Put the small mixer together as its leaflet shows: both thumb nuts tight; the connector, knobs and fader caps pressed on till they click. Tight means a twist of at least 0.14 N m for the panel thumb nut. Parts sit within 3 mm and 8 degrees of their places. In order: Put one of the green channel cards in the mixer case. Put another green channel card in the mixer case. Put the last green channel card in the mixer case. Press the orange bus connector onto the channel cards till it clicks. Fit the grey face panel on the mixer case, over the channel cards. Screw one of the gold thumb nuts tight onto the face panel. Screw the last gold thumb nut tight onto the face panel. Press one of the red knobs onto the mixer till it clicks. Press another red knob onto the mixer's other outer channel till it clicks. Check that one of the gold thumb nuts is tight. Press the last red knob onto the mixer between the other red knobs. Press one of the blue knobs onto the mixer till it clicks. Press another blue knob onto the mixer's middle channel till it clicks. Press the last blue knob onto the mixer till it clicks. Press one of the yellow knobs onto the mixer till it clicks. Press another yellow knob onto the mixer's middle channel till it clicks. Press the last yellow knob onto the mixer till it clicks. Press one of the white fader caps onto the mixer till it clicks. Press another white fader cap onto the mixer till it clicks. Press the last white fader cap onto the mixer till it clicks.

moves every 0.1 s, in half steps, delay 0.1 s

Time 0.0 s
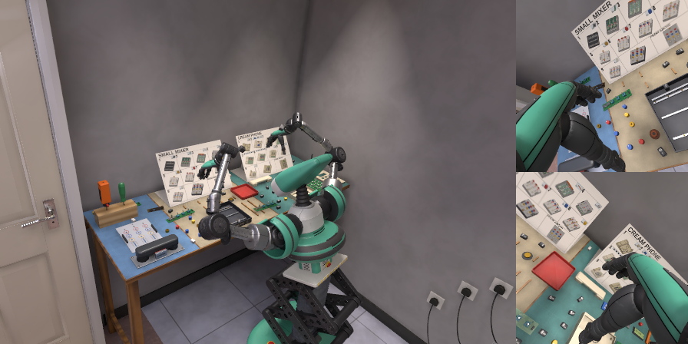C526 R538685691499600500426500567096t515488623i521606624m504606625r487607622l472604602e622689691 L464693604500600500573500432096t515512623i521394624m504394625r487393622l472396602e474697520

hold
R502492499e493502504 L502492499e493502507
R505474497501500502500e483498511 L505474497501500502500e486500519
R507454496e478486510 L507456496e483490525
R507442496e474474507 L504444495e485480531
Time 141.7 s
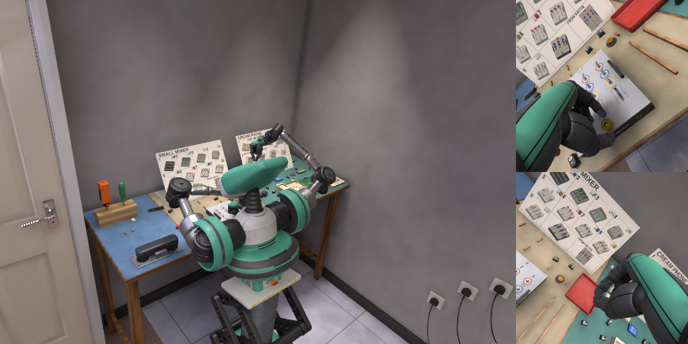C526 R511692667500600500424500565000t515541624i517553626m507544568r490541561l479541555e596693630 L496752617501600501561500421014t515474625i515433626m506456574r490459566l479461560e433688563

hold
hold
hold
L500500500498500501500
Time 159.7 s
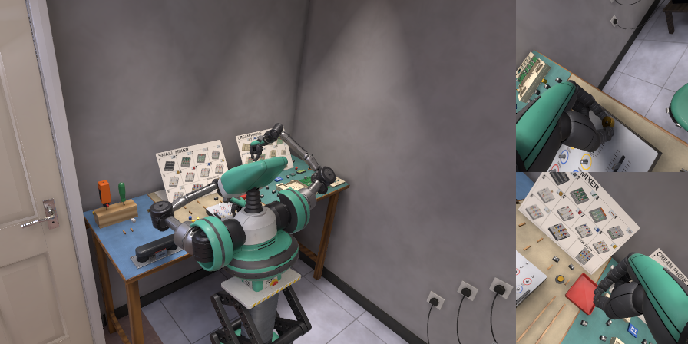C526 R511692667500600500424500565000t515542623i517553625m507544568r490541561l479541555e596693630 L496752617500600501401500489004t516466624i515439625m507455563r490458556l478458551e418710554

L502502496498622501500e597478568
Rt500503499 L501502497498618501500e604466561
L501502497499608503500t501490497
L498500497499582503500e576480532
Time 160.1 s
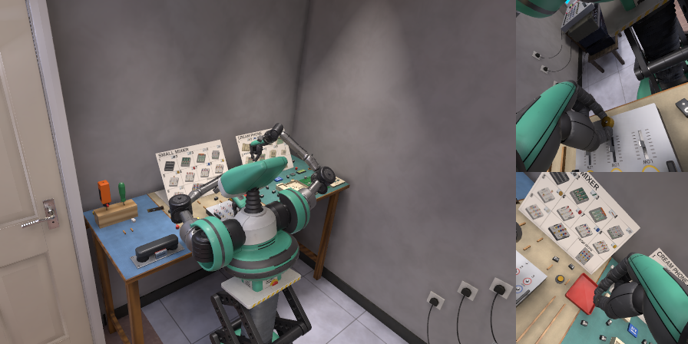C526 R511692667500600500424500565000t515542623i517553625m507544568r490541561l479541555e596693630 L497752617501600501425500566004t515465624i515438626m507455563r490457556l478458551e435708567

L498500497499554503500
L497500499498526501500
L497500499
hold
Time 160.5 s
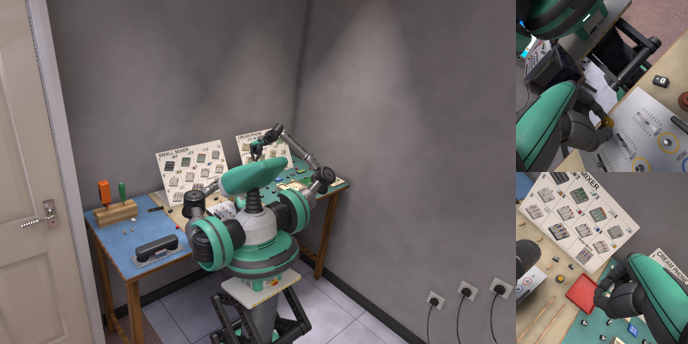C526 R511693667500600500424500565000t515542623i517553625m507544568r490541561l479541555e596693630 L497752617501600500459500591004t515466624i515439626m507455563r490457556l478458551e447705571

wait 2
Lt501495499i501506499
Lt500501500i500499500
hold
Lt500502500i500499500
Lt501502500i500498500
Lt501504500i500497500
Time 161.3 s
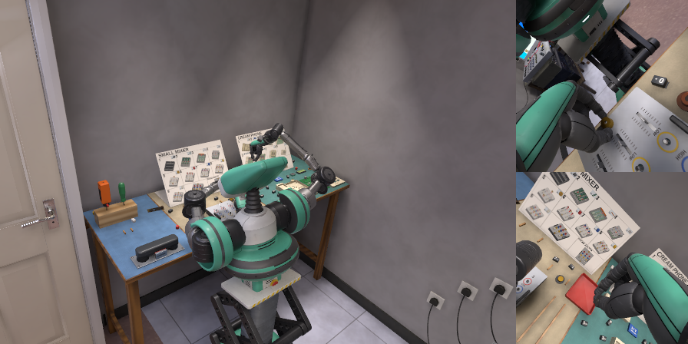C526 R511692667500600500424500565000t515542623i517553625m507544568r490541561l478541555e596693630 L497752617500600500459500591007t514468624i515437626m507455563r490457556l478458551e447705571

Lt501506500i500496499m500500502r500502503l500500502
Lt501506500i500498499m500501507r500502506l501502505
Lt501506500i500499500m500500506r500501504l501503506
Rt500502499 Lm499500505r500499505l500501503
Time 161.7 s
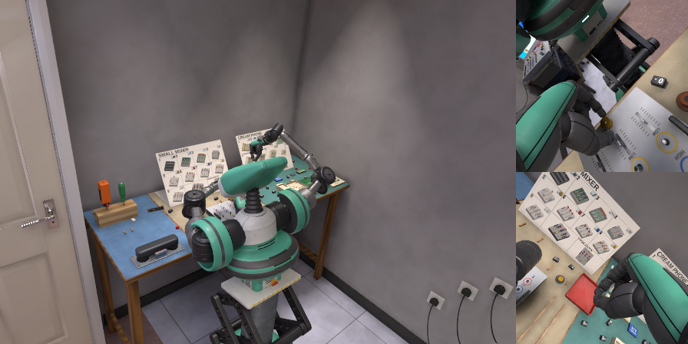C526 R511692667500600500424500565000t515542623i517553625m507544568r490541561l479541555e596693630 L496752617500600500459500591013t515472624i515433625m507455565r490459559l478459553e447705571

L500500500500490500500m499499503l500500502
L500500500500476500500i500501500m500500502r500499503l500500502
L499500498500448500500t501500501m500500502r500500502e449504480
L500502500500418500500t500499501m500500502
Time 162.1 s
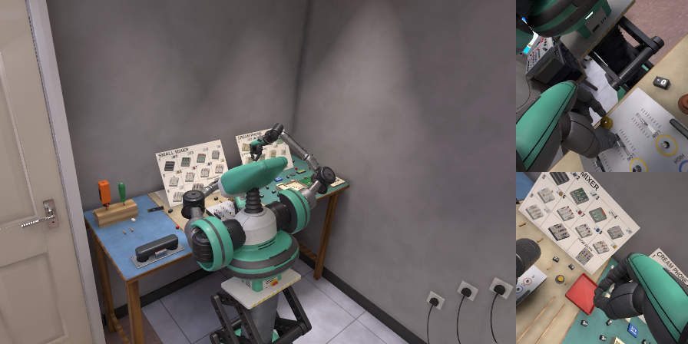C526 R511692667500600500424500565000t515541623i517553625m507544568r490541561l479541555e596693630 L497753617500600500452500588017t515476624i515432626m506455571r490458564l478460557e445705571

L496502500500394500500r500501501l501500501e402504452
L496502500502382499500t501499500m500500502
L496500498502378499500t504499500r500501501e399486432
L495500496501378497500t508501501m500501501l500501501
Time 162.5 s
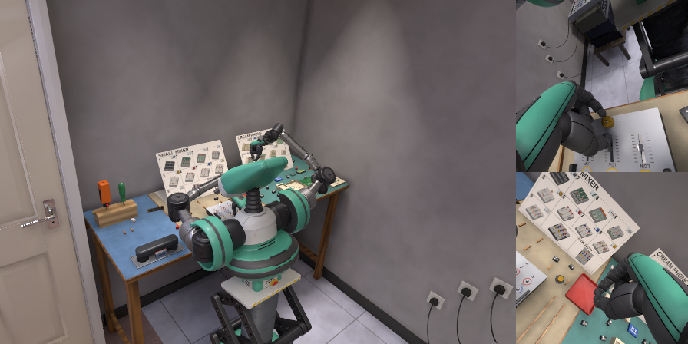C526 R511692667500600500424500565000t515541623i517553625m507544568r490541561l478541555e596693630 L497753618499600501408499540013t509473624i515433626m506455573r490459565l479460559e428706563

L495500496501384497500t507501501m500501501e430452436
Rt500503499 L497500502502392496500
L499500503501400497500t500499500i499502500e486396464
L501498502501410497500t498500500i499501500
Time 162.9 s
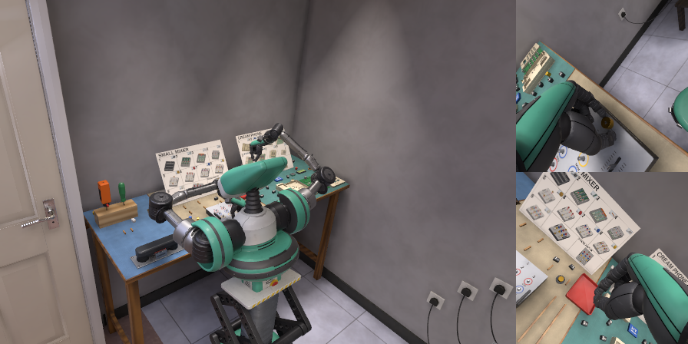C526 R511692667500600500424500565000t514541623i517553625m507544568r490541561l478541555e596693630 L496753617499600500408499462014t517474625i516433625m506457574r490460566l478461560e415697551

L501498497502420499500t498499499
L502500496502424499500e521448499
Re498500501 L501500497500416500500t499500500i500499500e509510513
L499500498499404498500e508552531
